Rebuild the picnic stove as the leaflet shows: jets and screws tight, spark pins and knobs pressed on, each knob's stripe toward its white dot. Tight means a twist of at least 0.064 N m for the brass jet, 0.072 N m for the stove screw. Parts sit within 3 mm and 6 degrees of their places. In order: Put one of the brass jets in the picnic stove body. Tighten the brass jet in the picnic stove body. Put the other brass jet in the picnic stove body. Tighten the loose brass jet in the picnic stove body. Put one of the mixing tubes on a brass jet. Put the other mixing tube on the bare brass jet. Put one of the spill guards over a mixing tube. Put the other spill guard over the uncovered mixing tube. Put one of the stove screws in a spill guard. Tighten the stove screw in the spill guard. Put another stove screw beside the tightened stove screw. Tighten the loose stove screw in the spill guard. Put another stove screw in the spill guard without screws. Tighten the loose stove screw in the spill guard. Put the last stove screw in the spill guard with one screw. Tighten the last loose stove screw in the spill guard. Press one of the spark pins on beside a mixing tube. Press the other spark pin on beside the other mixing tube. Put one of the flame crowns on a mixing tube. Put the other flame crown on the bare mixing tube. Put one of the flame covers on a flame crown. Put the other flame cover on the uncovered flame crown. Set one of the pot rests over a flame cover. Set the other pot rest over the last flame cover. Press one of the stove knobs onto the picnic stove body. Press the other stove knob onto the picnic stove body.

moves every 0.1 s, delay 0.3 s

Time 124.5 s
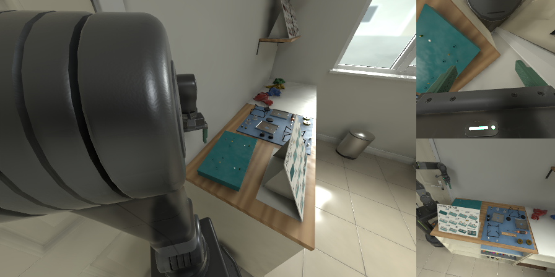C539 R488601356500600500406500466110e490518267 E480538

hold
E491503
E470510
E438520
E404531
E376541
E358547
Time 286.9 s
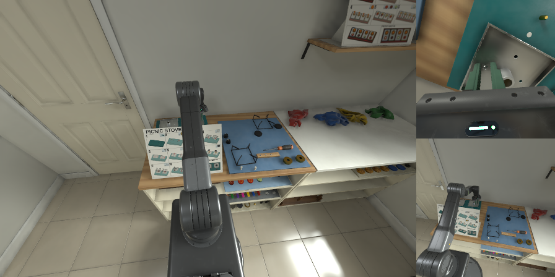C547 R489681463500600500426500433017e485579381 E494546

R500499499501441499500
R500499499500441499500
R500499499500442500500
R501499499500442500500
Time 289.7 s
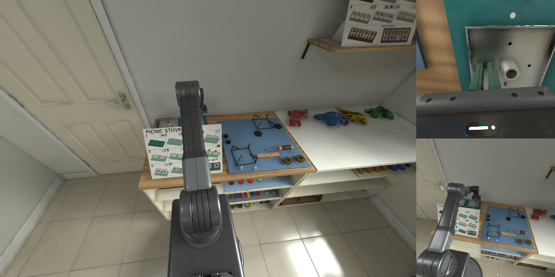C547 R489682463500600500401500484007e485579381 E494546

R500499498500559501500
R500499498500559500500
R500499498500558500500
R499499498500558500500
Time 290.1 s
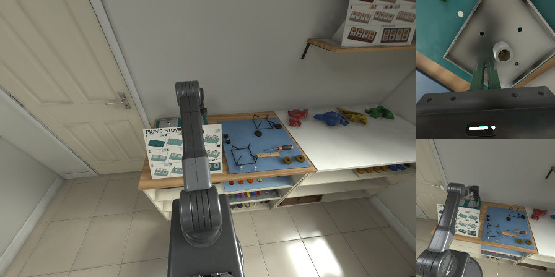C547 R489682463500600500423500564007e485579381 E494546

R499499498500559501500
R499499498500559501500
R499499499500559501500
R500499499500558500500
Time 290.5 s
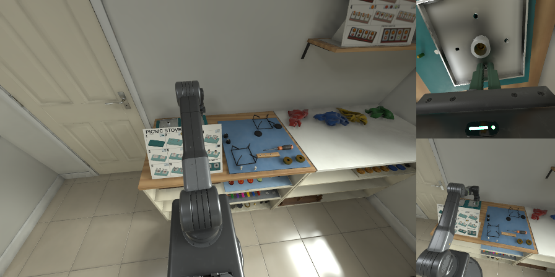C547 R489682463501600500499500600007e485579381 E494546

R500499499500558500500
R500499499500546500500
R499499499500523500500
hold
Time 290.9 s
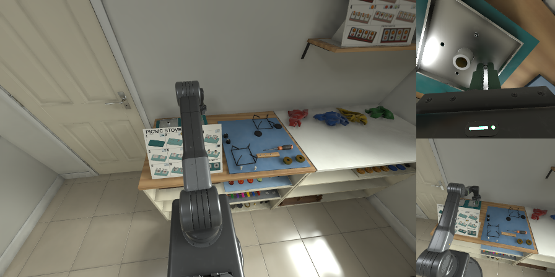C547 R489682463500600500576500565007e485579381 E494546

hold
R500499499500500501515
R500499499500500501510
hold
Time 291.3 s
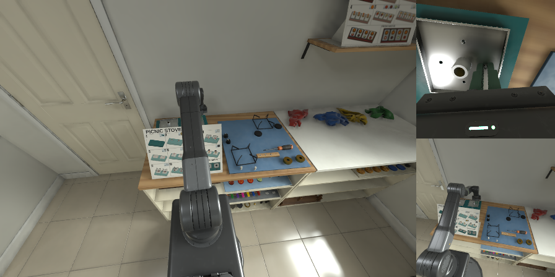C547 R489682463500600500592500539007e485579381 E494546

hold
hold
hold
R500499499500496500500
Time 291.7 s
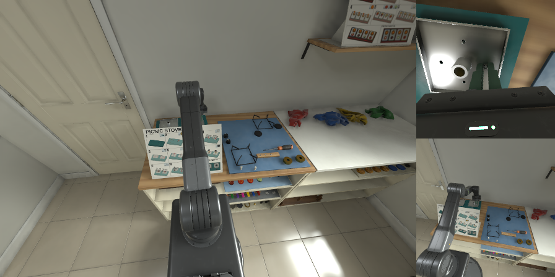C547 R489682463500600500592500539017e485579381 E494546

R500499499500476500500
R500499499501454500500
R500499499501444500500
R500499499500442499500
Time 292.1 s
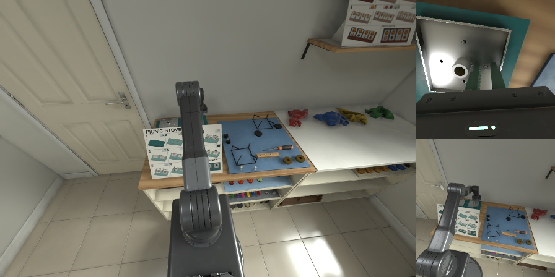C547 R489682463500600500591501541017e485579381 E494546

R500499499500441499500
R500500499500441500500
R501499499500442500500
R501499499500442500500
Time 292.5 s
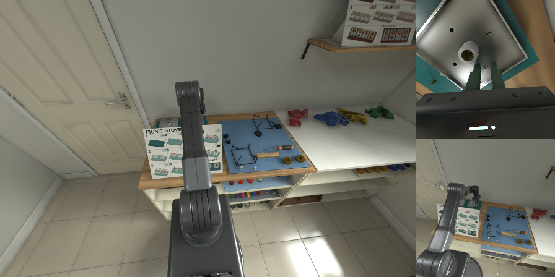C547 R489682463500600500529500596017e485579381 E494546

R500499499500441500500
R500499499500441500500
R500499499500442500500
R500499499500442500500
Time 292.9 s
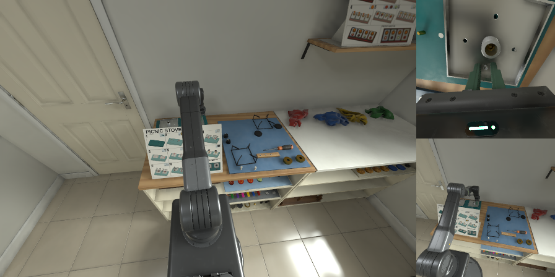C547 R489682463500600500455500589017e485579381 E494546

R500499499500441500500
R500499499500441500500
R500499499500442500500
R500499499500442500500
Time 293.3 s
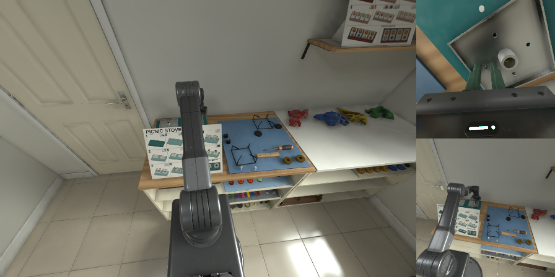C547 R489682463500600500403500524017e485579381 E494546

R500500499501441500500
R500499499501441500500
R500499499500442499500
R500499499500442499500
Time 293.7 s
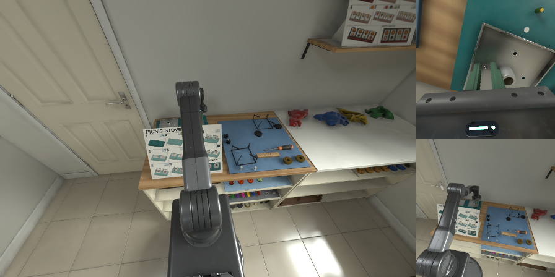C547 R489682463500600500419499442017e485579381 E494546

R500500499500441500500
R501499499500441500500
R501499499500442500500
R500499499501442500500
